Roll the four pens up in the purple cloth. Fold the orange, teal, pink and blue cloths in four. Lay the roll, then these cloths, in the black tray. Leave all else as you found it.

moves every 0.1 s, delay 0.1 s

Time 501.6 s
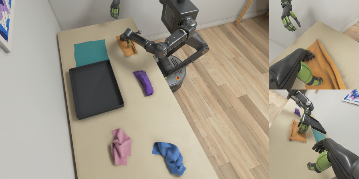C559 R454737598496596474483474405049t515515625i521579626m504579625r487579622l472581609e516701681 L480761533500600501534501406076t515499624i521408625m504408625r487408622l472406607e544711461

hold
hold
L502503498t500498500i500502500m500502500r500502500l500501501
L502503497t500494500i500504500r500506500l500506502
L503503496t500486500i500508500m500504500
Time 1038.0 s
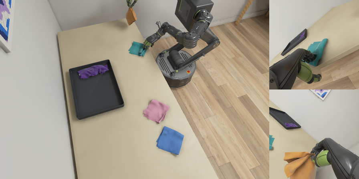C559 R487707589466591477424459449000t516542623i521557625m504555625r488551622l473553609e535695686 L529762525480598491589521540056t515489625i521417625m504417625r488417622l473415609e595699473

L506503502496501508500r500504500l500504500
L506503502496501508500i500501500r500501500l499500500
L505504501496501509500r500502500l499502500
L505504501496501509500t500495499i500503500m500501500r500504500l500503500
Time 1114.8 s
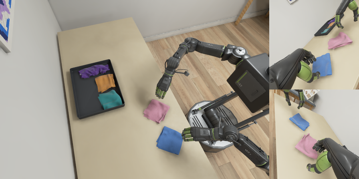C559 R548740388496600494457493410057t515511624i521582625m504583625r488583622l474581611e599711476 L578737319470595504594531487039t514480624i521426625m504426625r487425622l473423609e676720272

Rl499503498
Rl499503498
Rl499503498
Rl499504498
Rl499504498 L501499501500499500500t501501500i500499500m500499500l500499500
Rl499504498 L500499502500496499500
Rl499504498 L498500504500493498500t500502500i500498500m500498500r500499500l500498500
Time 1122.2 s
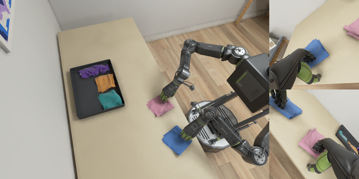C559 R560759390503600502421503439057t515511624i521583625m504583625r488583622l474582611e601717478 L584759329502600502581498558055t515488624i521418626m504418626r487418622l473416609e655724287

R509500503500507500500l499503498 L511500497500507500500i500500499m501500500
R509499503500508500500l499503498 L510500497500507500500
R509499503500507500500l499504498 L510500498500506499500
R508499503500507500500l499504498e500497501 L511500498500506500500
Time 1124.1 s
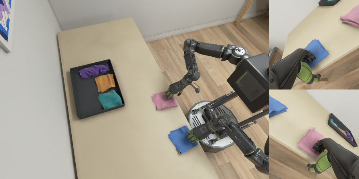C559 R570759394502600500406502466056t515511624i521583625m504582625r488583622l474582611e601717479 L595760327502600500594498534055t515488624i521418625m504418625r487418622l473416609e668724277

Rm499500500l499503498
Rm499501500l499503498
Ri500499500l499503498
Rl498504498
R502500501500500501500l498504498 L502500500500500502500
R504500502499500503500m500501501l499504498 L504500501499500504500
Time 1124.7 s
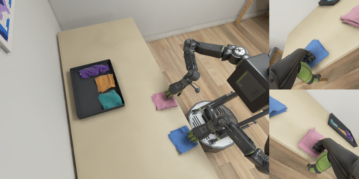C559 R570759394502600500406502466056t515511624i521582625m503582625r488583622l474581611e601717479 L595760327502600500594498533055t515488624i521418625m505418625r487418622l473416609e668724277

R506501502498500506500m501501501l499503498 L506501502498500506500
R508503502497500509500l499503498 L507503503497500508500m499500501
R508503503496500510500l499503498 L508503503496501510500
R508503503496500509500l499504498 L508503502496501510500
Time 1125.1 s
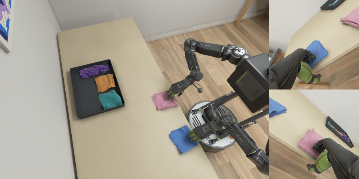C559 R572760395489599496407488466057t515511624i521582625m504584626r488583622l474581611e604719483 L598761327489599496594512533056t515488624i521418625m504417625r487418622l473416609e672727276

R507503502497500509500m500499500l499504498 L507503502497500509500e508504497
R506503502497500509500l499504498 L506504502497500509500
R506503502496500509500m500498499l499504498 L506504501496501509500
R506503502496500509500m500499499r500498500l499506498 L506503502496501509500
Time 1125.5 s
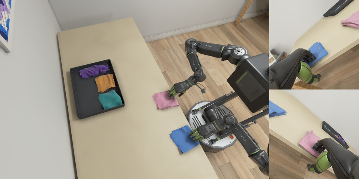C559 R574762395475597491409474467057t515511624i521582625m504584626r488583622l474582611e606723486 L599762328475596491591527531056t515488624i521418625m504417626r487418622l473416609e676729274

R506503502497500509500t500501500m500498500r500499500l499503499 L506504502497501509500
R506503502497500509500l499505498e504505504 L506504501497500509500m501502499
R505502502496500510500l499502499 L506504501497500509500m501503499
R505502501496500510500t500501500i500499500m500498500l499505498 L505503501497501510500t500499500i500501500l500501500
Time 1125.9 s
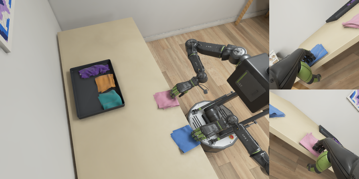C559 R575763396462591486414459469056t515511625i521582625m504582626r488582622l474582611e609725488 L601764328461591487587541529056t515488624i521418625m504417625r487418622l473416609e679733274

R505503501496500509500l499500498 L504503501496501510500m500502500
R504503501497500509500m500499500r500498500l499505498 L504503501496500509500r500501500
R504502502497500509500t500501500r500499500l499498499 L505503502497501509500
R504502501496500509500t500502500i500499500m500498500r500498500l499501499 L504503501497501509500t500499500i500502500m500502500l500501500e507506501
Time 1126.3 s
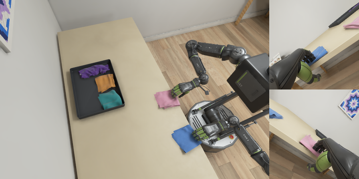C559 R576764396451585482420448471055t515512625i521581625m504582626r488582622l473584610e610729489 L602764329450585484581553526054t515488624i521418625m504418625r487418622l473417609e682736274

R504502501496500510500t500504500i500498500r500494500l500493500 L504503501497501510500t501495500m500501500r500505500l500505500e506505501
R504503501497500510500t500502500m500498500r500499500l500499500 L504503501497501510500t500498500m500502500r500502500l500501500
R503503501497501509500t500504500i500498500r500495500l500495500 L504503501497501509500t500496500i500502500r500505500l500504500
R503502501496501509500t500501500m500498500r500501500l500501500 L503503501497500509500t500501500m500502500r500499500l500499500
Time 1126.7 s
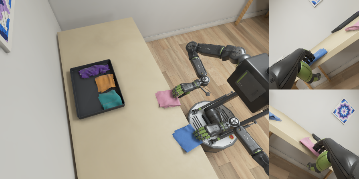C559 R578765396439576478428435474050t515515625i521580625m504580626r488579622l472580610e613733490 L603765329438576481573565522050t515485624i521419625m504419625r487421622l473419609e686739274

R503502501496500509500 L503503501497500510500t500497500i500502500m500501500r500503500l500503500
R503502501496500509500i500499500m500498500r500501500l500501500 L503503500496501510500t500501500i500502500m500502500r500499500l500499500
R502502501497500510500e503506499 L503502500497501509500t500496500m500501500r500503500l500503500
R502502501497500510500i500499500r500499500 L502502500497501509500t500501500i500502500m500502500r500499500l500499500
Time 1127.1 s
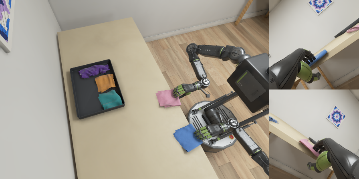C559 R578766397429566474438425478048t515516625i521578625m504579626r488579622l473580609e615737490 L604766329427565479562576518048t515484624i521421625m504421625r487423622l473421609e689743275

R502502501497500508500 L502502501497501508500t500497500m500501500r500503500l500503500
R501501501498500505500 L502501501498501506500t500501500m500502500r500499500l500499500
R501500500499500503500 L501500500t500501500
L500500500500500501500
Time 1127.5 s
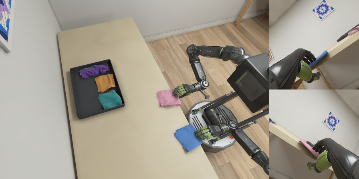C559 R579766397423557472447418481047t515516625i521578625m504578626r488578622l473580609e616740489 L605767329420556478554583515045t515482624i521422625m504422625r487424622l473422609e690745276

R500499500
hold
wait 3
R499499500 L499500499m499501500
hold
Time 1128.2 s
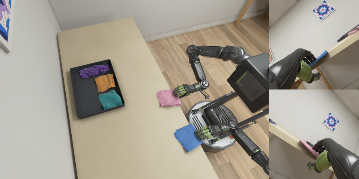C559 R579766397422556472447417481047t515516625i521578625m504578626r488578622l473580609e616740489 L604767329420556478554583515046t515484624i521422625m504422625r487423622l473421609e691745277

hold
hold
R500499500t500502500m500499500r500494500l500494500 L500497500
R499498499t500507499i500497500m500498499 L500494500
R499497499t500505500i500495500m500495500r500496500l500496500 L499493499
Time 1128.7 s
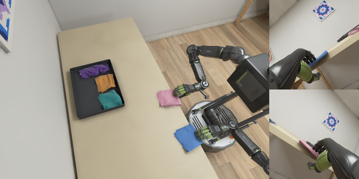C559 R578766397422556472447417481046t515517625i521578625m504577626r488575622l473577609e616740489 L604766329420556478554583515046t515484624i521422625m503423625r487423622l473421609e690745276

R499497499t500504500m500495500r500497500l500497500 L498493499m501500500
R500497500t500503500i500495500m500495500 L496494498
R500497500t500501500i500499500m500499500r500496500l500496500 L495497498
R499497500t500507499i500496500m500498500r500496500l500496500 L495501498
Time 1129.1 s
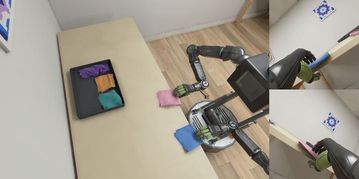C559 R578765397422556472447417481034t515522624i521571625m504572625r488570622l473572609e616739489 L602764328420556478554583515046t515484624i521422625m504423625r487423622l473421609e690744276

R499497499t500504500i500495500m500495500r500495500l500495500 L496504499
R499497499 L498505499e497500500
R499497500t499502501i500495500m500495500r500495500l500496500 L500506500e498500500
R499497500t499503500i500495500m500495500 L501504500
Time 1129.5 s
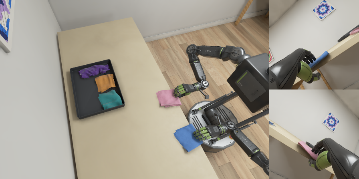C559 R577764396422556472447417481026t516526624i521567625m504568625r488566622l473568609e616739489 L601766328420556478554583515046t515484624i521422625m504423625r487423622l473421609e689744276

R500496500t500504500i500495500m500495500r500495500l500495500
R500497499t500505500i500495500m500495500
R499497500t500504500i500495500m500495500r500495500l500495500
R499497500t500504500i500496500m500495500 L502500501
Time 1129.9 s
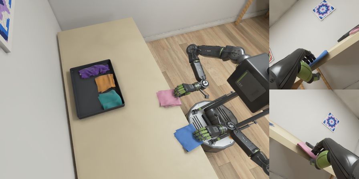C559 R577763396422556472447417481015t515531624i521561625m504562626r488561622l473563610e616739489 L601767328420556478554583515046t515484624i521422625m504422625r487423622l473421609e689744276

R499497500t500505500i500495500m500494500r500494500l500494500 L504500502m499501500
Rt500505500i500495500m500494500r500494500l500494500 L505500502i499501501
Rt500505500i500495500m500494500r500494500l500494500 L505500502i499502501
Rt500506500i500494500m500494500r500494499l500494500 L504500501
